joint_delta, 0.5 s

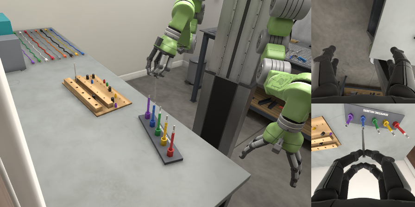R joints -25 -39 72 101 98 152 58, 420 -119 286, 40 -13 -91, 30 95 0, 1, tips 19 -6 147, 18 10 147, -18 6 145, -18 -5 145. L joints 26 -16 71 56 122 145 -174, 452 376 176, 0 0 -100, 0 -100 0, 126, tips 18 74 147, 18 -74 147, -18 -74 147, -18 74 147. Torso joints 842. Base. Camera 1054 394 670, -67 -51 -54, -65 76 8

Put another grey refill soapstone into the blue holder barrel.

R498510475510510488514499t500512494i500482491m500488494r500512494 B500500500
